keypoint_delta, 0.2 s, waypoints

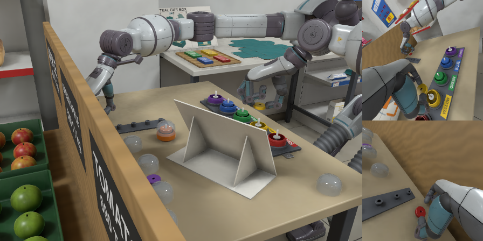R -263 459 990, -2 100 -3, -58 -4 -81, 27, tips 24 25 134, 25 91 135, 9 54 93. L 233 386 914, -3 100 1, 96 3 -26, 16, tips 25 -33 134, 26 -82 135, 9 -56 79. Base. Camera 477, 1 43 90, 100 -1 0

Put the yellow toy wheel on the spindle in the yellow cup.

R500502500503500503498500496t500499500i500500500m500500500 L501503500484499505514500497t501488495i502512495m500500500 B500500500
